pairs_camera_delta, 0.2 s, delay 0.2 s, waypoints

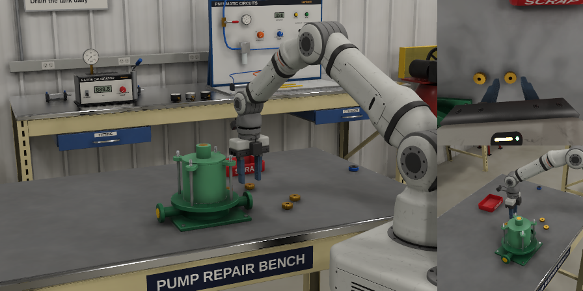R 92 94 1810, 3 97 23, 86 -14 49, 46. Camera 544, -2 -97 -23

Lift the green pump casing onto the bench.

position x=-11 y=-37 z=-28 rotation rx=+0.0 ry=-0.2 rz=+0.0
